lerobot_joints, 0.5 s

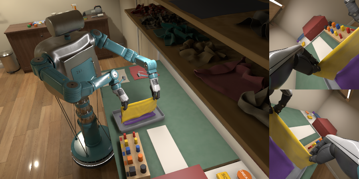R joints 86 13 -99 99 45 -96 114, 489 -42 190, 0 0 -100, 90 -44 0, 0, tips 11 36 125, 21 50 125, 5 52 126. L joints 61 23 -47 72 54 -66 -6, 615 134 190, 0 0 -100, -79 61 0, 0, tips 17 -35 125, 22 -50 126, 4 -48 125. Torso joints 366. Base. Camera 1080 -764 1033, -46 65 -60, 84 53 -6
{"right_j1.pos": 85.8, "right_j2.pos": 13.4, "right_j3.pos": -98.7, "right_j4.pos": 98.9, "right_j5.pos": 45.5, "right_j6.pos": -95.9, "right_j7.pos": 113.9, "right_grip.pos": 0, "right_thumb_x.pos": 11.4, "right_thumb_y.pos": 35.7, "right_thumb_z.pos": 125.2, "right_index_x.pos": 20.5, "right_index_y.pos": 49.7, "right_index_z.pos": 125.4, "right_middle_x.pos": 5.2, "right_middle_y.pos": 52.1, "right_middle_z.pos": 125.8, "left_j1.pos": 60.5, "left_j2.pos": 22.9, "left_j3.pos": -47.1, "left_j4.pos": 72.0, "left_j5.pos": 54.3, "left_j6.pos": -66.1, "left_j7.pos": -5.6, "left_grip.pos": 0, "left_thumb_x.pos": 16.8, "left_thumb_y.pos": -34.5, "left_thumb_z.pos": 125.2, "left_index_x.pos": 22.1, "left_index_y.pos": -50.1, "left_index_z.pos": 125.6, "left_middle_x.pos": 4.4, "left_middle_y.pos": -48.5, "left_middle_z.pos": 124.6, "t1.pos": 366.2, "forward.pos": 0.0, "left.pos": 0.0, "turn_left.pos": 0.0}

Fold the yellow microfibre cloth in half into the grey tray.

{"right_j1.pos": 84.1, "right_j2.pos": 13.8, "right_j3.pos": -99.8, "right_j4.pos": 96.0, "right_j5.pos": 43.4, "right_j6.pos": -92.8, "right_j7.pos": 112.7, "right_grip.pos": 0, "right_thumb_x.pos": 18.7, "right_thumb_y.pos": 67.2, "right_thumb_z.pos": 111.7, "right_index_x.pos": 19.2, "right_index_y.pos": 30.7, "right_index_z.pos": 116.8, "right_middle_x.pos": 4.9, "right_middle_y.pos": 43.0, "right_middle_z.pos": 120.7, "left_j1.pos": 60.8, "left_j2.pos": 20.0, "left_j3.pos": -47.6, "left_j4.pos": 65.8, "left_j5.pos": 54.0, "left_j6.pos": -62.9, "left_j7.pos": -8.5, "left_grip.pos": 0, "left_thumb_x.pos": 17.9, "left_thumb_y.pos": -64.9, "left_thumb_z.pos": 112.5, "left_index_x.pos": 18.5, "left_index_y.pos": -30.1, "left_index_z.pos": 116.5, "left_middle_x.pos": 5.3, "left_middle_y.pos": -42.1, "left_middle_z.pos": 120.6, "t1.pos": 366.2, "forward.pos": 0.0, "left.pos": 0.0, "turn_left.pos": 0.0}
